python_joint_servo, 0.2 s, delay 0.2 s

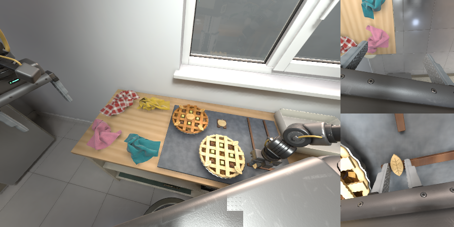R joints 62 87 -117 116 -39 -23 -43, 222 -523 32, 0 0 -100, -48 -88 0, 29. L joints 141 33 -118 119 -72 38 -143, 437 240 470, 1 0 -100, -70 71 0, 110. Torso joints 821. Base. Head -16 50. Camera 124 -21 732, 62 -18 -77, -28 -96 0
right.servo_j([1.090, 1.514, -2.043, 2.030, -0.677, -0.397, -0.742])
right.gripper.move(0.029)
left.servo_j([2.469, 0.569, -2.058, 2.078, -1.250, 0.656, -2.500])
left.gripper.move(0.110)
torso.move(0.821)
base.move(0.000, 0.000, 0.000)
head.move(-0.279, 0.873)

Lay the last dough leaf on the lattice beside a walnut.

right.servo_j([1.090, 1.513, -2.042, 2.027, -0.679, -0.393, -0.741])
right.gripper.move(0.026)
left.servo_j([2.468, 0.568, -2.058, 2.076, -1.250, 0.656, -2.500])
head.move(-0.281, 0.871)
